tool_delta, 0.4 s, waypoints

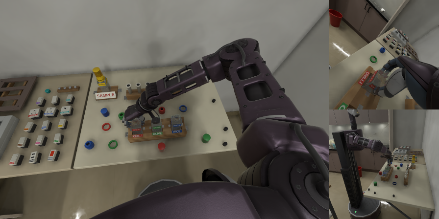R -126 555 277, 0 100 0, -99 0 -12, 42, tips 13 11 105, 20 65 105, 5 65 105, -8 35 47, -18 35 43. Base. Head -19 58. Camera 660, 0 84 54, 100 0 0

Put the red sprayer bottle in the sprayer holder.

R499499501500500500514t500495500i500508500m500508500r500499505l500499504 E501500
